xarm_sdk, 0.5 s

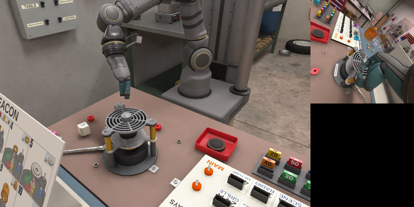R 480 20 155, -1 0 -100, 60 80 0, 3, tips 14 27 90, 15 48 92, 5 38 55. Base. Camera 852 441 470, -65 -55 -52, -64 77 -2
arm.set_servo_cartesian([480.4, 20.4, 155.2, -179.7, -0.5, 143.2])
arm.set_gripper_position(34)
arm.move_thumb(14.1, 27.0, 90.4)
arm.move_index(15.3, 48.2, 91.7)
arm.move_middle(5.2, 37.6, 54.6)
base.move(0.0, 0.0, 0.0)

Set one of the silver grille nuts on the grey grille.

arm.set_servo_cartesian([498.0, 9.4, 152.4, -180.2, -0.1, 141.8])
arm.set_gripper_position(4)
arm.move_thumb(14.4, 30.5, 89.2)
arm.move_index(15.6, 44.7, 90.0)
arm.move_middle(5.2, 37.6, 54.5)
base.move(0.1, -0.1, 0.0)
